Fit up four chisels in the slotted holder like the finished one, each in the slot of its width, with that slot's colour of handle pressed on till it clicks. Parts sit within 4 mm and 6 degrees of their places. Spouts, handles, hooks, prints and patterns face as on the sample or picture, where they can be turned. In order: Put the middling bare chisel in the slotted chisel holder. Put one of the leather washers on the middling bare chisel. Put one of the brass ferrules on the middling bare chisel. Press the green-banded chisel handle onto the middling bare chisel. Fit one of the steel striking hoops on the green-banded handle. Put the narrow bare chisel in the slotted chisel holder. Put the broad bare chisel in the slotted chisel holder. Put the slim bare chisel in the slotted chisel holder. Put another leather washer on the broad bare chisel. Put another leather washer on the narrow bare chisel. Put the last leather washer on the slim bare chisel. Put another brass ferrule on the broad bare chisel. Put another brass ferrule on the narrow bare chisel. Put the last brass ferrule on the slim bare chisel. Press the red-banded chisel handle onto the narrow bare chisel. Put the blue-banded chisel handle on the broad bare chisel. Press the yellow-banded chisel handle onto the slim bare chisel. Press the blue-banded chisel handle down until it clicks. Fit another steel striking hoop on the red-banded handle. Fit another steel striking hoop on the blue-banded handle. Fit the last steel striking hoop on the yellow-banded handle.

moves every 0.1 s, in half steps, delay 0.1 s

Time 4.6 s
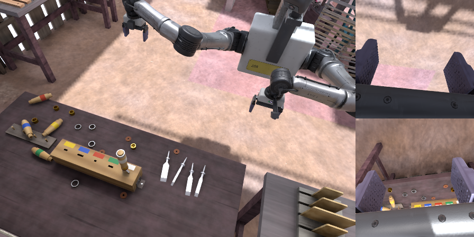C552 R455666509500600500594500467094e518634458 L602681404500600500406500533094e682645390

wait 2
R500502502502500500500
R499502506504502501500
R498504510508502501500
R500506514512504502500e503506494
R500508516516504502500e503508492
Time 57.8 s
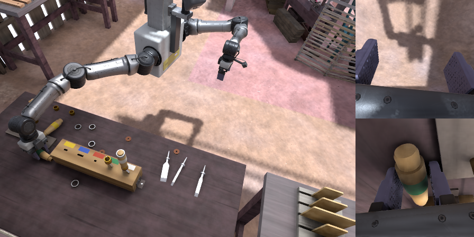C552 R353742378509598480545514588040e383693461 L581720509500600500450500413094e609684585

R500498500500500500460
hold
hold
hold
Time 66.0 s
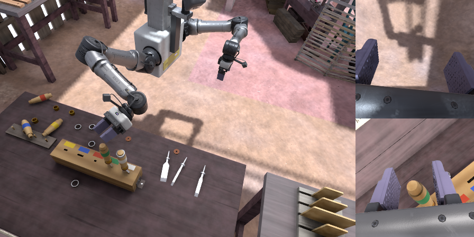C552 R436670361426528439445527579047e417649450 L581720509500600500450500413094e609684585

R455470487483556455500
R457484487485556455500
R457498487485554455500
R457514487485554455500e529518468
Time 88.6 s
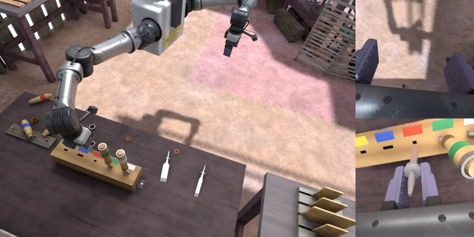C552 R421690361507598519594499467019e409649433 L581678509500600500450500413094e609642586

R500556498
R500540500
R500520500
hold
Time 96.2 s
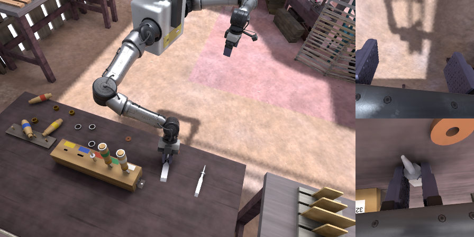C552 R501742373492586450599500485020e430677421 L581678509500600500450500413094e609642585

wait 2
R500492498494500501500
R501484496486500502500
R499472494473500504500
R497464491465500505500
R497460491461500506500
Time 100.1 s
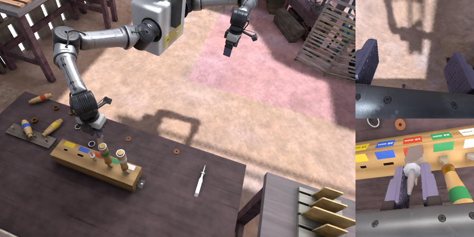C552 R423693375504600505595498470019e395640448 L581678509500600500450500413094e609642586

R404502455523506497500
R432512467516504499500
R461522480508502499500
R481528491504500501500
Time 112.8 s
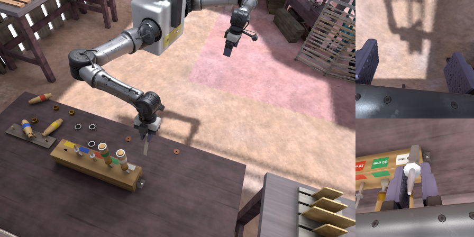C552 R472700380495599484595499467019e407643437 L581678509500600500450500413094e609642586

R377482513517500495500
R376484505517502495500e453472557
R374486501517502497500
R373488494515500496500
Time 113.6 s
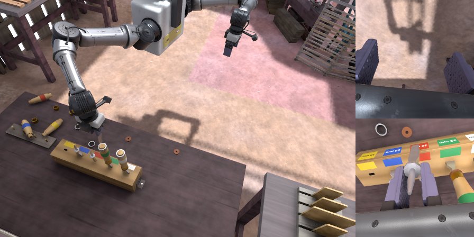C552 R420694380503600507594499467019e393636453 L581678509500600500450500413094e609642586

R370494474515500496500
R381494473515500496500
R395498473512500498500
R424508480508500499500
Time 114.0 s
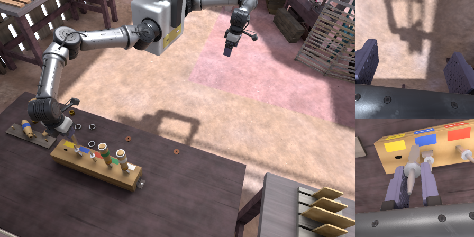C552 R395693375508598517594499467019e396642447 L581678509500600500450500413094e609642586

R455520487506498501500
R481526495
R494526497
R498516500
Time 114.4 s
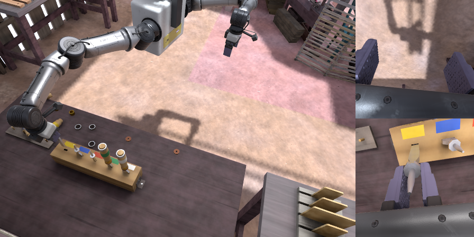C552 R386697373507598521595500467019e398646443 L581678509500600500450500413094e609642585

hold
hold
R502500498
hold
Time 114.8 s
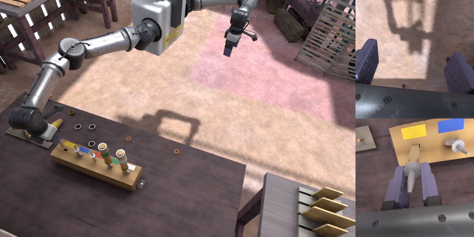C552 R386698373507598521595500467019e398647443 L581678509500600500450500413094e609642585

hold
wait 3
R500506498500502500500
R499510496498502500500
R500514498
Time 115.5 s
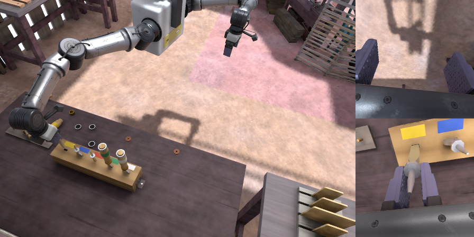C552 R386699372507598521594500467019e398647443 L581678509500600500450500413094e609642585

R500510500
R500510500
hold
hold
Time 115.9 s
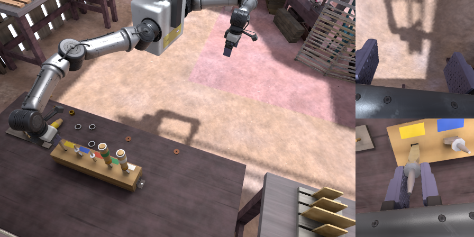C552 R386700372508598520594499467019e398648442 L581678509500600500450500413094e609642585

hold
R502504502
R503498505
R501494504
R500488502
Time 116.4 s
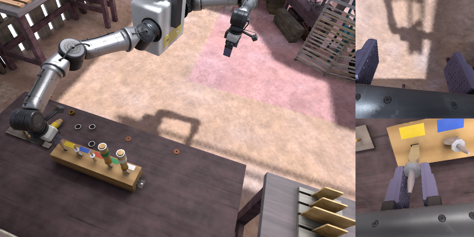C552 R386700373507598520594500467019e398647443 L581678509500600500450500413094e609642585

hold
R500494500
hold
hold
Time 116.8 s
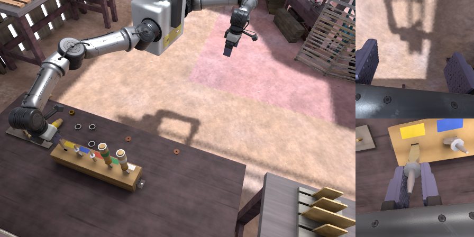C552 R386698373507598520594500467019e398646443 L581678509500600500450500413094e609642585

hold
hold
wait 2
R498498500
hold
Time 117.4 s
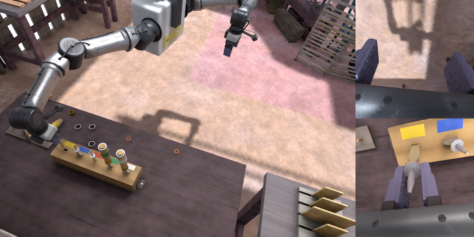C552 R386698373507598520594500467019e398646443 L581678509500600500450500413094e609642585

hold
hold
R500506500500500502500
R498512498
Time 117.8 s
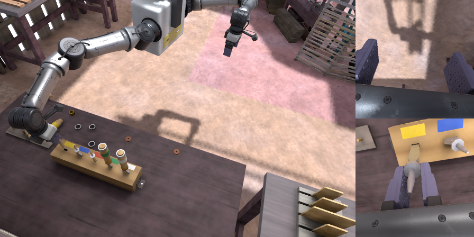C552 R386699373507598520594500467019e398646443 L581678509500600500450500413094e609642585

R498514498
R500512498
hold
R500502500
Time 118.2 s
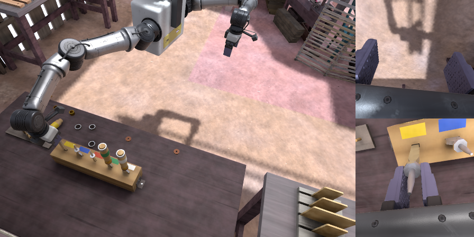C552 R386701372507598520594500467019e398647443 L581678509500600500450500413094e609642585

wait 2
R500510502
R501522504
R502534502
R500540500
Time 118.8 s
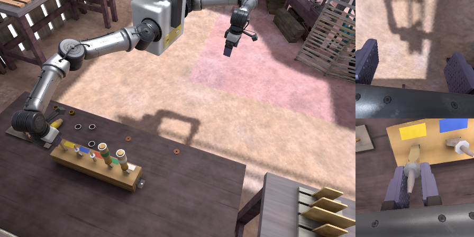C552 R386704373507598520594500467019e397649443 L581678509500600500450500413094e609642585

R500544500
R500542500
R500538500
R500530500498500500515
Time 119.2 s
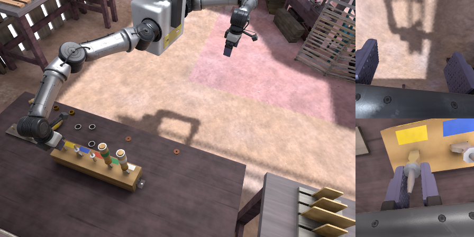C552 R386713373507598520594500467019e398652442 L581678509500600500450500413094e609642585

R500518500
hold
hold
hold
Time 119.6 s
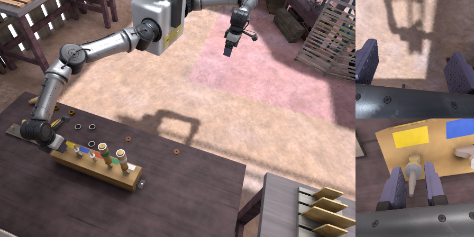C552 R386716373507598519594500467034e397653442 L581678509500600500450500413094e609642585

hold
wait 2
R498492490500500500511
R493484481502498500500
R495474479502490502500
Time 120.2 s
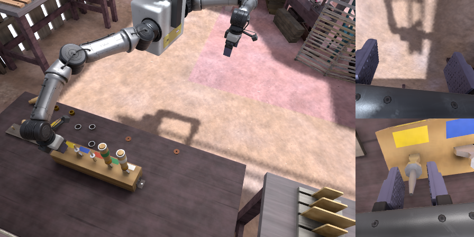C552 R385715372507598519594500467034e399654440 L581678509500600500450500413094e609642585

R500464488501482504500
R509454507503468509500
R519448523504454513500
R527440535504440515500
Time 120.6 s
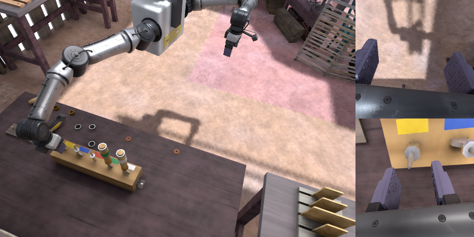C552 R386707371499598521598504483045e399649442 L581678509500600500450500413094e609642585

R530434539506432515500
R530436539508430515500
R533440535507428517500
R533450534505428517500
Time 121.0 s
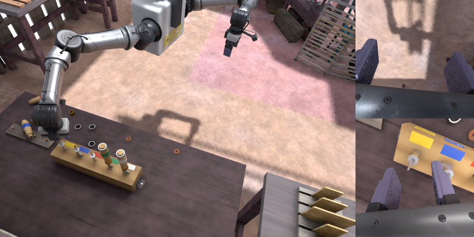C552 R392694378478596520594515530045e394637451 L581678509500600500450500413094e609642585

R532458531506428515500
R530470527508428515500
R529480521507428517500
R530492517507428517500
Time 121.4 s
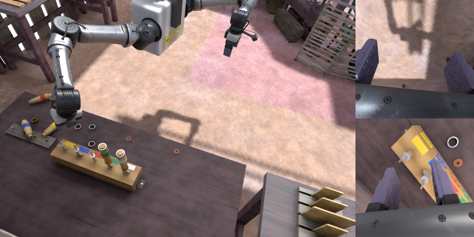C552 R399686384459591507564523573045e392629458 L581678509500600500450500413094e609642585

R530502515507430517500
R531516511507430517500
R529528507506428515500
R528542502506428515500
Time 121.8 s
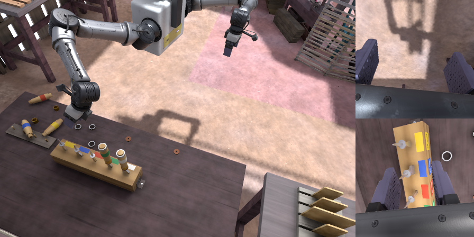C552 R405688387449585487517524596045e391626462 L581678509500600500450500413094e609642585

R529552498506428515500
R529566494505428517500
R530574492505428517500
R530584490507428517500
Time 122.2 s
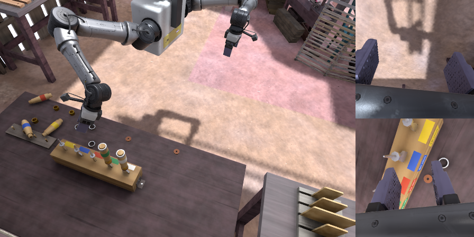C552 R411699386452580465464519591045e391627462 L581678509500600500450500413094e609642585

R530592490507430517500
R530600489506430515500e505532468
R528600486506432515500e505538466
R524590488504440513500
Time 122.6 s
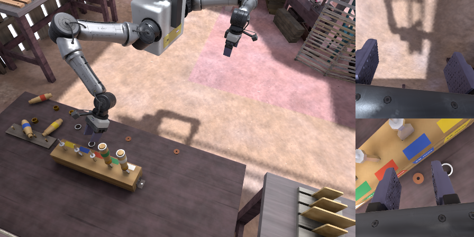C552 R417718384465577447423508563045e392632456 L581678509500600500450500413094e609642585

R520576491504450511500
R515552494503466509500
R509532495501478506500
R504514499
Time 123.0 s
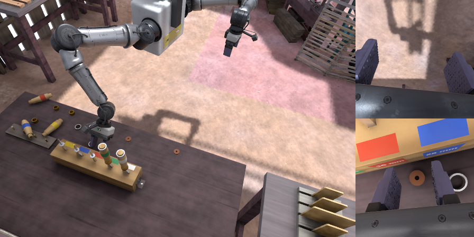C552 R421732382477577440407500536045e394637451 L581678509500600500450500413094e609642585

R500504500
hold
hold
R500508498
R499516496
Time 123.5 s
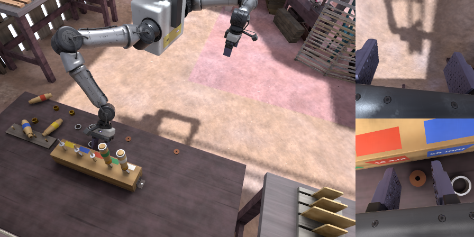C552 R421734382478576439406500533045e394638450 L581678509500600500450500413094e609642585

R499526494
R497530493
R497528493
R499522496
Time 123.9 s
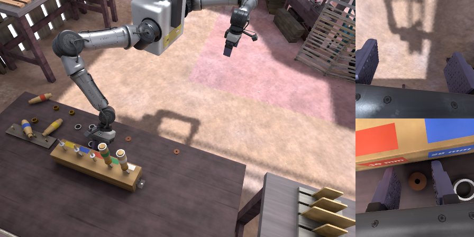C552 R421739381478576439406500534045e396641447 L581678509500600500450500413094e609642585

R499512496
R500506498e496508501
hold
R500500502500500500460
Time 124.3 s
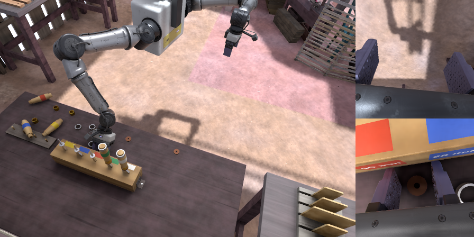C552 R420741380478576439406500534045e395643447 L581678509500600500450500413094e609642585

R500500502500498500460
R500500500500498500460
hold
R500500500500502500460
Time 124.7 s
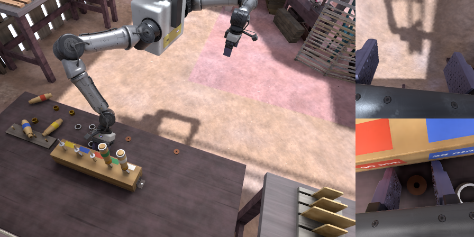C552 R420741380479576439406500533037e395643447 L581678509500600500450500413094e609642585

R500500500500502500467
hold
hold
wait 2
R502486502
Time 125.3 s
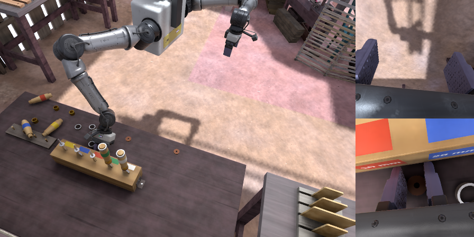C552 R420741380478576439406500534027e395643447 L581678509500600500450500413094e609642585

R503466507
R498434510500502500500
R493406507500506500500e487438545
R480388497502510500500e492428549
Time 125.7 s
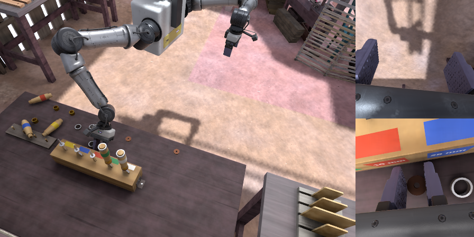C552 R420729382477576440406500535027e394635452 L581678509500600500450500413094e609642585

R466382483502516500500e501428545
R455384467500520500500
R447390453500522500500
R442404444500522500500e519460509
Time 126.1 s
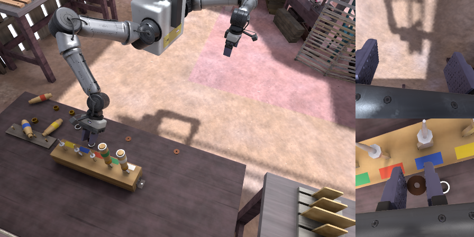C552 R412706376470577444412500547027e396621460 L581678509500600500450500413094e609642585

R444422443500520500500e514480500
R458454455500514500500
R474484472500508500500
R488510486
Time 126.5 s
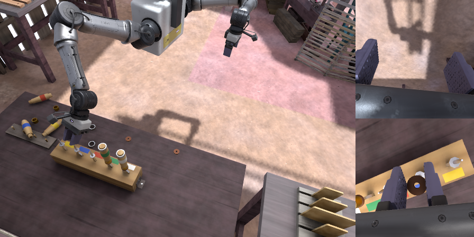C552 R403695367464577447417500556027e398619459 L581678509500600500450500413094e609642586

R495522495
R500518500
R500508502
hold
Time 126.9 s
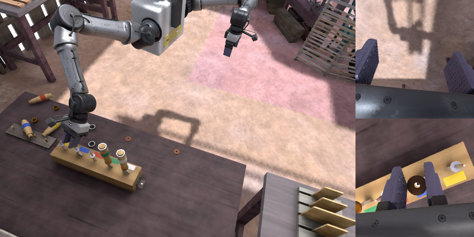C552 R402698366464577447417500556027e398620457 L581678509500600500450500413094e609642585

hold
R500506500
R500514500498500500500
R500520500
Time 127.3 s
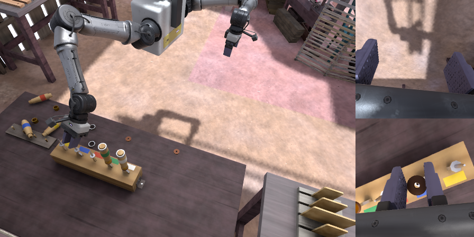C552 R402699366464577447417500556027e398621457 L581678509500600500450500413094e609642585

R500522500
R500530500
R500538500
R500540500
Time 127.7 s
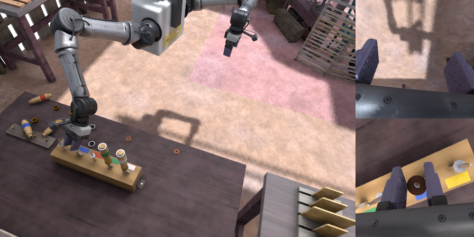C552 R402705366464577447417500556027e398623455 L581678509500600500450500413094e609642585

R500536500500500500516
R500520500
hold
hold
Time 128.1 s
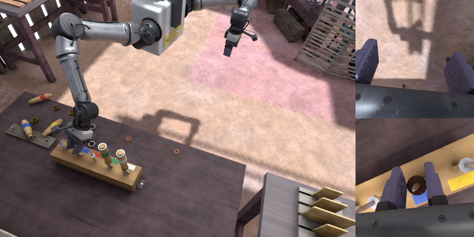C552 R402710366464577447417500556037e398626453 L581678509500600500450500413094e609642585

hold
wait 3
R507494509
R515486523
R529480537
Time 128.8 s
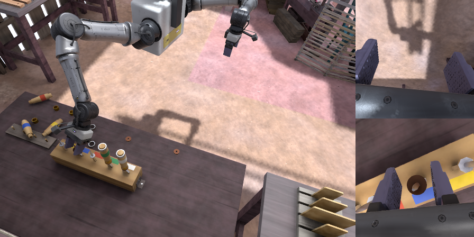C552 R403709367464577447417500556043e398624454 L581678509500600500450500413094e609642585

R542480543502500498500e494480523
R559494538507500497500e499492508
R574510530511500494500
R597528525514500490500
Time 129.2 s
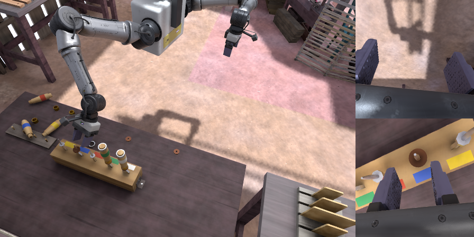C552 R413707375465579449417500556043e398622456 L581678509500600500450500413094e609642585

R616536524516500488500
R626542526518500489500
R628542524520500487500
R628542522520500487500e525562441
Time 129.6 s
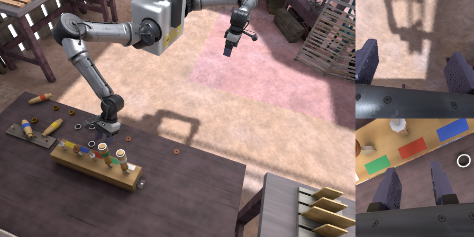C552 R436714380472586458417500556043e403628446 L581678509500600500450500413094e609642585

R628540520521500485500e530572440
R629540516521500485500e536582439
R630540512521500485500
R630540510521500485500
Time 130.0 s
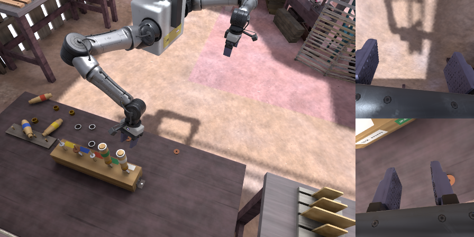C552 R463722384481594472417500556043e410645433 L581678509500600500450500413094e609642585

R631540506521500485500
R631540504523500485500
R631538502523500483500
R623536501523500485500
